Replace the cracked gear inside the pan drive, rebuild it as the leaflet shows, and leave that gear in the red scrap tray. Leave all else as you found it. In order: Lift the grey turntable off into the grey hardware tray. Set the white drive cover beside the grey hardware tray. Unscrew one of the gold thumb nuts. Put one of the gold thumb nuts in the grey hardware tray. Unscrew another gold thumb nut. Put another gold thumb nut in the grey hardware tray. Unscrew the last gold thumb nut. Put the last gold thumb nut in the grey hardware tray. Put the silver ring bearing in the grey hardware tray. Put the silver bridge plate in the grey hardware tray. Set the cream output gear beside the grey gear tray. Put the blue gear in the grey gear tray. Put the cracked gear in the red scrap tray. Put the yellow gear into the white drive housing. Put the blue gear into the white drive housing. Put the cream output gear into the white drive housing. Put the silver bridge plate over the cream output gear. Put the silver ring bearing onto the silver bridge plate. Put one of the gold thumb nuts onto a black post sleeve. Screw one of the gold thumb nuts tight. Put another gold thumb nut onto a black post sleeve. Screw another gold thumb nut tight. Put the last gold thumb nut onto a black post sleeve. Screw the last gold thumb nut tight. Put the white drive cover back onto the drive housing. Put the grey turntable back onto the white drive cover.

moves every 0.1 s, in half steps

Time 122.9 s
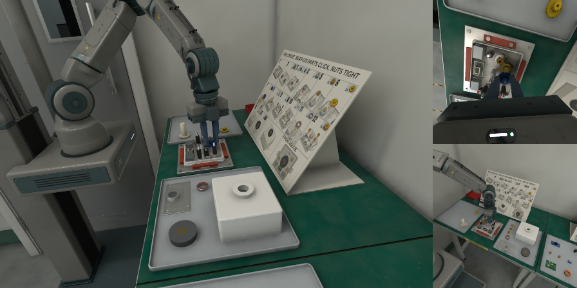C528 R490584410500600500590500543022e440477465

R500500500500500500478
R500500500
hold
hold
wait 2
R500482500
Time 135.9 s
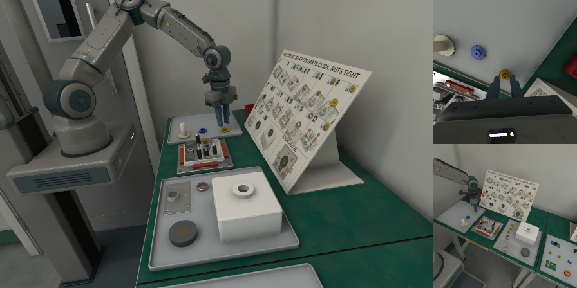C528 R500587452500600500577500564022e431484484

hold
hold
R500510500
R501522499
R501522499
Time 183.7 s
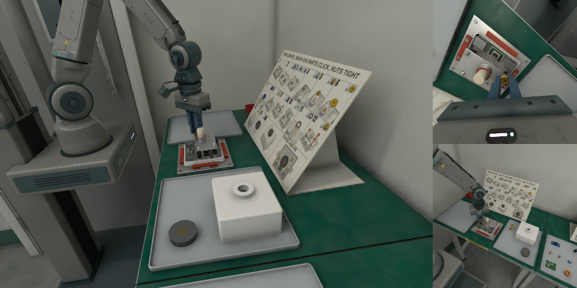C528 R478579421500600500433500574016e421459446

R501502499500608500500
R501502499500608500500
R501502499500608500500e510520547
R501502499500608500500
R501502499499608499500
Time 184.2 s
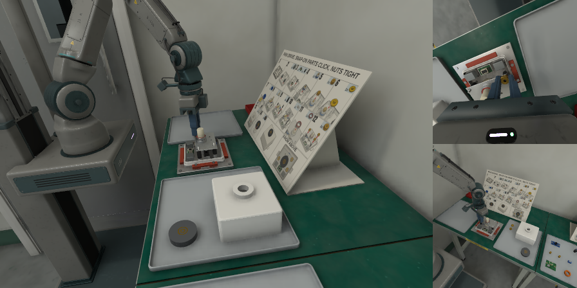C528 R478579421500600500527500596016e423463458

R503502497499608499500e514530557
R503502497500608500500
R503502497500608500500e516538558
R503502497499608499500
R503502497499608499500
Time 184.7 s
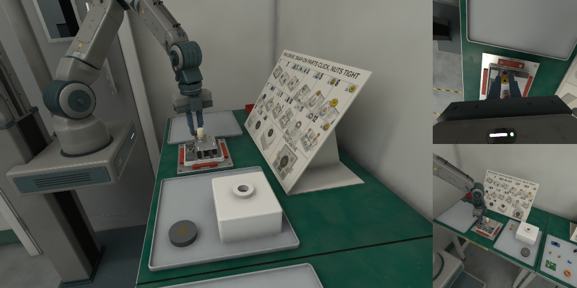C528 R478579421499600500596500529016e426472472

R500502497499608499500e516546552
R500502497499608499500
R500502497499608499500e517552548
R500502497499608499500
R500500497499604499500
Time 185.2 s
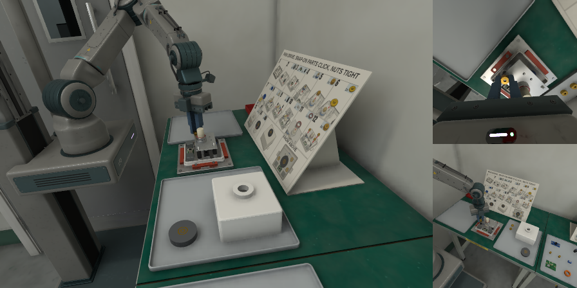C528 R478580421500600500576501435016e431484485

R500500497499582499500e511542528
R500502497499554499510
R500502497499528499500
hold
R500500500
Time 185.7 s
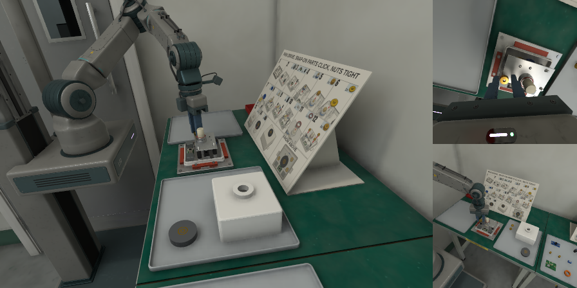C528 R478580421500600500549500413026e432491489

R500498500500492500500
R500498500500454500500
R500500500500412500500e490462473
R499500499499392501500
R500500500499388501500
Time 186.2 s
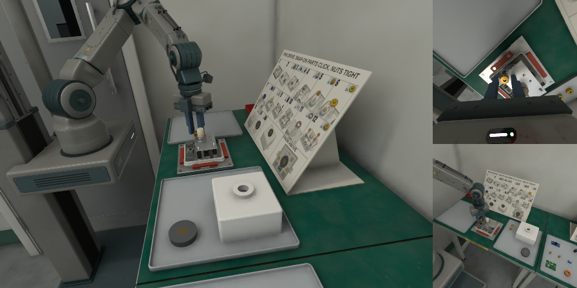C528 R478580421500600500592500460026e430483484

R500500500500388500500e484452456
R500498500500390500500
R500500500499390501500
R500500500499390501500e487458448
R501500499500390500500
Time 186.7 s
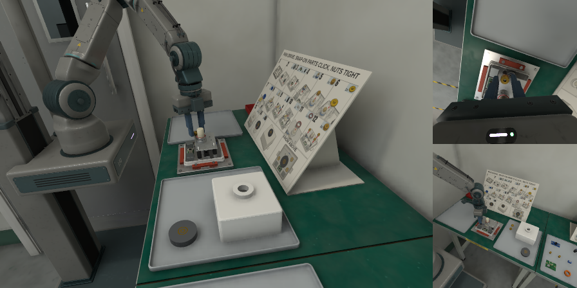C528 R478580421500600500581500559026e426471471

R500498500500390500500e489466446
R499498499499390501500
R500500500499390501500
R500500500500390500500e491476449
R500500500500390500500
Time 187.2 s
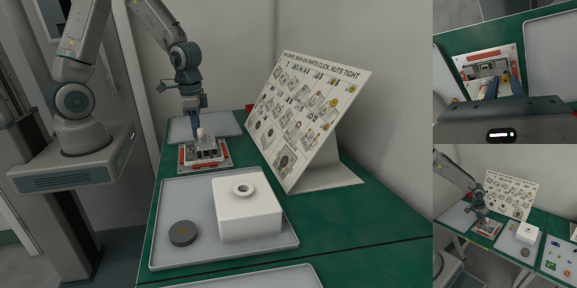C528 R478580421500600500489500599026e423462456

R499500501499390501500
R501498499499390501500
R501498499500390500500e494488463
R500500500500390500500
R499500501499390501500
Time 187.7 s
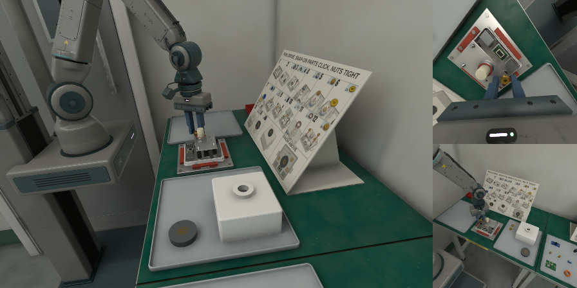C528 R478580421500600500409500541026e421458445

R500498500499390501500
R499498499500388500500e496494473
R500500500500394500500
R500500500500418500500
R500500500500446500500
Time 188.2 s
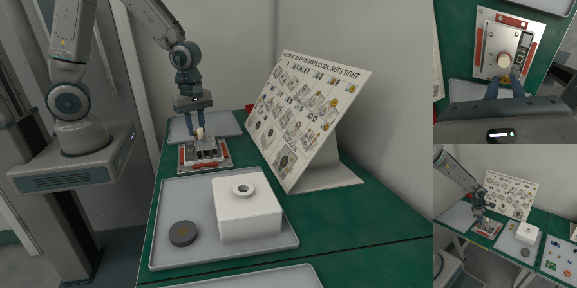C528 R478579421500600500411500454026e420457438

R500500500500474500500
hold
R500500500500500500500
R500500500500500500474
hold
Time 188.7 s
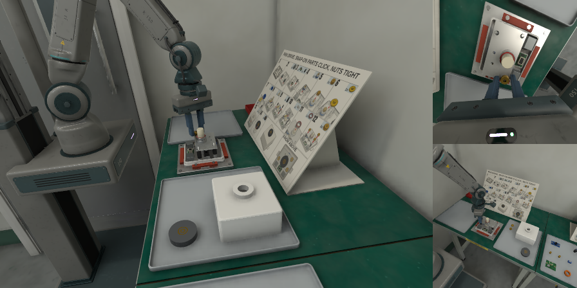C528 R478579421500600500415500447017e420456437

hold
hold
R500500500500508500500
R500500500500548500500
R500500500500588500500
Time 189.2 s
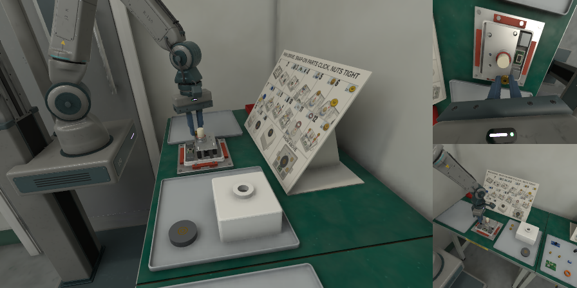C528 R478579421500600500405500470016e420457438

R500500500501606499500e501506530
R500500500501610499500
R500500500500610500500
R500500500500610500500
R501500499500612500500e504510538
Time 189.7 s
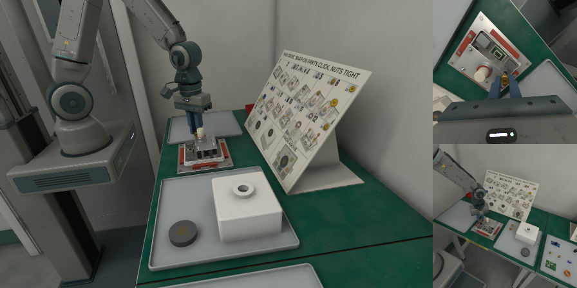C528 R478579421500600500425500566016e421458445

R501500499499612499500
R501500499499610499500
R501500499500610497500e507518547
R501500499500610497500
R501500499499610499500
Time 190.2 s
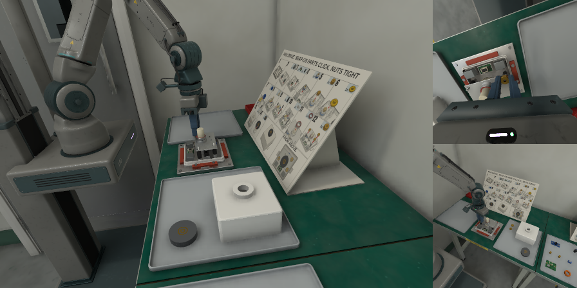C528 R478580421500600500520500598016e423463457

R503500497500612500500e513530555
R503500497500612500500
R503500497499610499500
R503500497499610499500e513540558
R503500497499610499500
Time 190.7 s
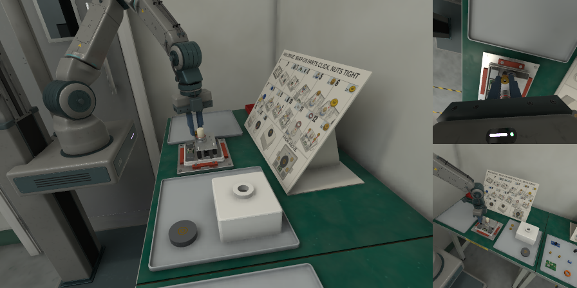C528 R478580421500600501595500532016e426472472

R501500496499610499500e516548555
R500498497499612499500
R500498497499612499500
R500498497499610499500e517552545
R500498497499606499500
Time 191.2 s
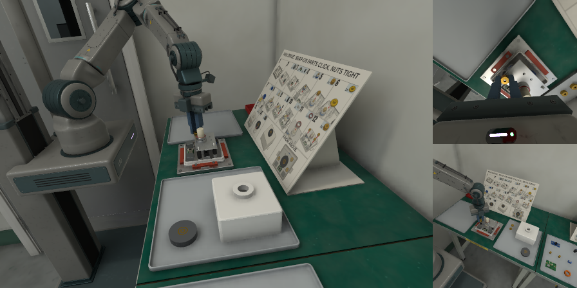C528 R478580421500600500576500435016e430485485

R500498497499582499500
R500498497500554500510
R500498497500528500500
hold
hold
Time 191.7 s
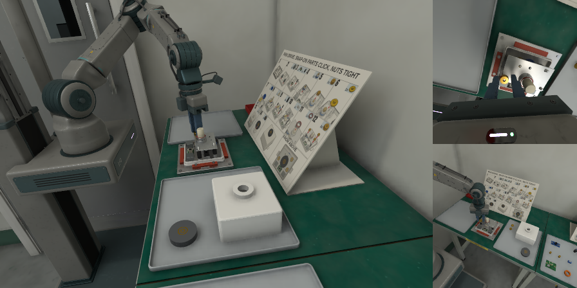C528 R479579421500600500549500413026e432490488

hold
hold
R500502500500454500500e494486492
R500500500500406500500
R499500499500390500500
R499498499500390500500e484452462
